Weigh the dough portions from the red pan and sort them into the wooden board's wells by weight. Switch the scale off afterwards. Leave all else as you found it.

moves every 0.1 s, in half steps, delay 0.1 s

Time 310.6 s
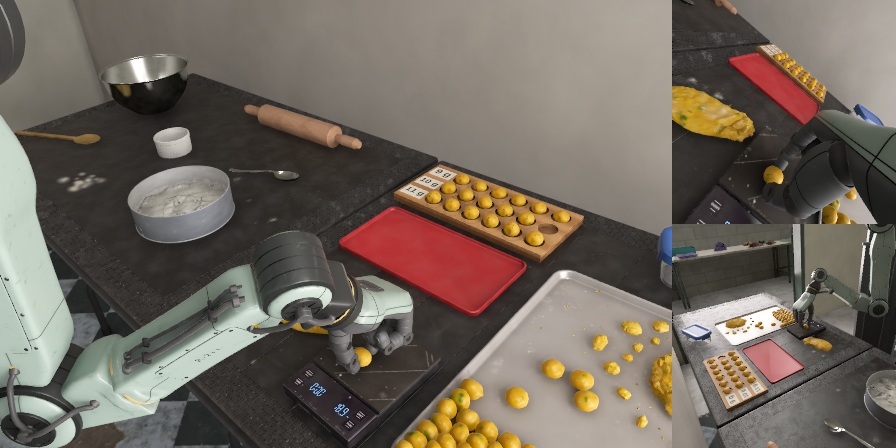C533 R501637378500600500567500575009t527536649i527575650m508552590r487548580e409619353

R500482500
R500464500
R500460500
R500466500
R500480500
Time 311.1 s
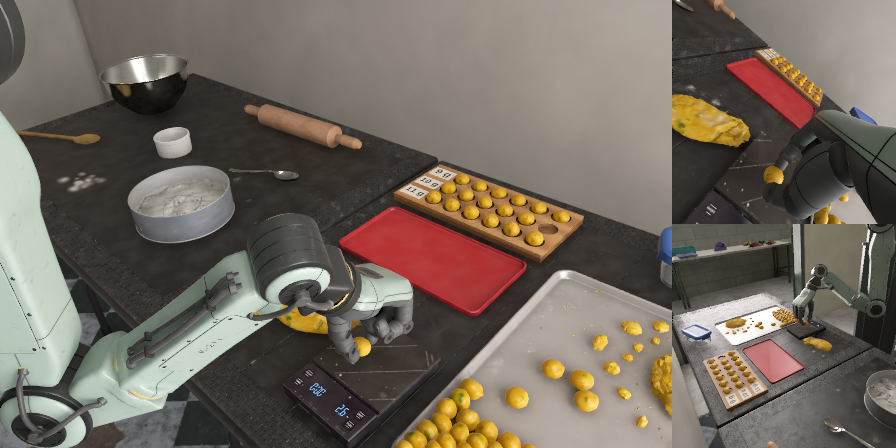C533 R501630378500600500567500575009t527536649i527575650m508552590r487548580e413619353

hold
hold
hold
R513498513500502500500
R529498526500504500500
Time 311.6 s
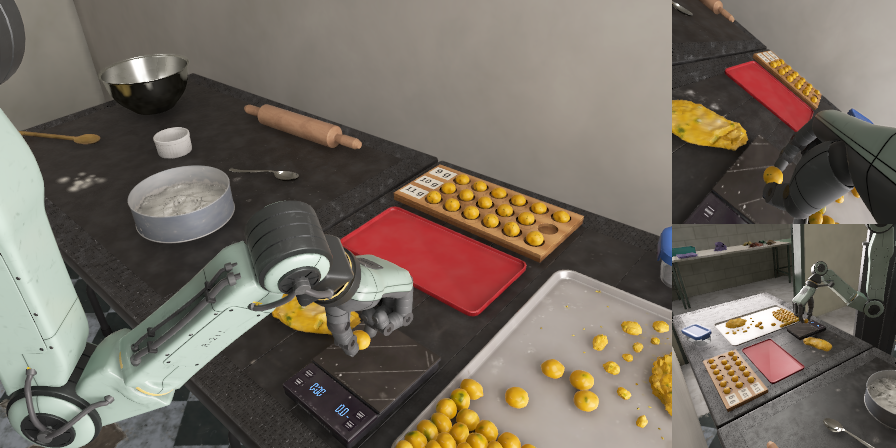C533 R501628378500600500567500574009t527536649i527575650m508552590r487548580e415619353

R550498541500506500500
R566498555500508500500
R576498565500512500500
R582498571501514498500
R584500572501516498500
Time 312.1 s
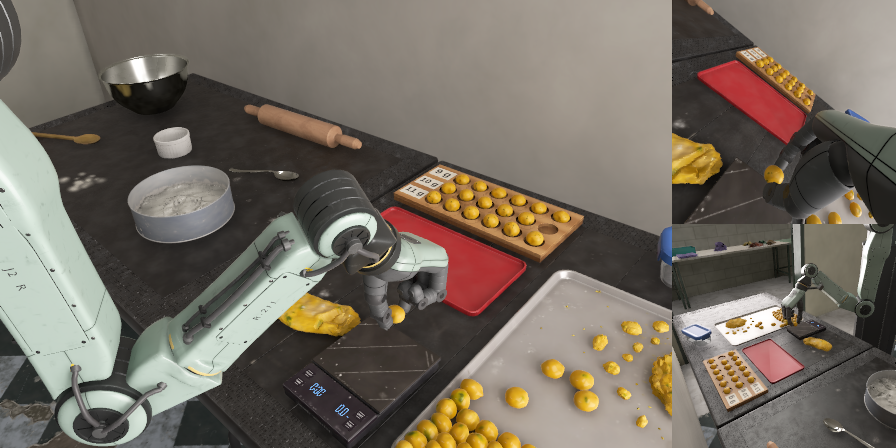C533 R518628392499600499573501569009t527536649i527575650m508552590r487548580e433619356

R584500572503516499500
R586498572503518497500
R586498572501518496500
R583500574501518498500
R583500574501518498500
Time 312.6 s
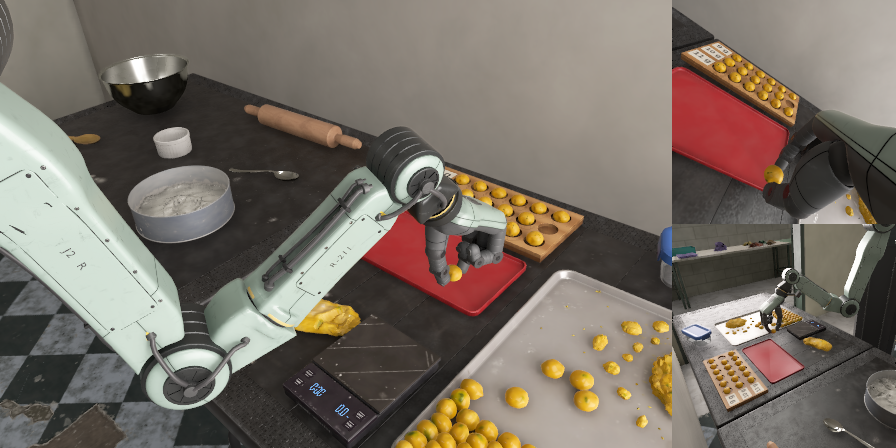C533 R541628412499600500583501556009t527536649i527575650m508552590r487548580e453613366

R586498572501518498500
R586498572501518496500
R584500572501518496500
R584500572501518498500
R583500569501516496500
